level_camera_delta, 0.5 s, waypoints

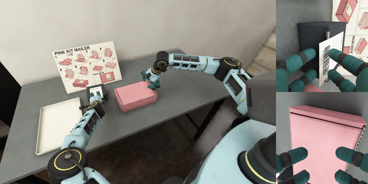R 63 563 640, -26 94 23, 50 34 -80, 33, tips 19 -25 109, 19 25 110, -19 25 109, -19 -25 109. L -260 623 569, -28 50 82, -16 -87 47, 18, tips 19 17 131, 19 -17 131, -19 -16 131, -19 17 131. Base. Camera 701, 0 70 71, 100 0 0

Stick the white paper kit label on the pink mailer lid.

R470499568520462504501t500500500i500500500m500500500r500500500 L500500500500500500500t500500501i500500500m500499500r500500500 B500500500
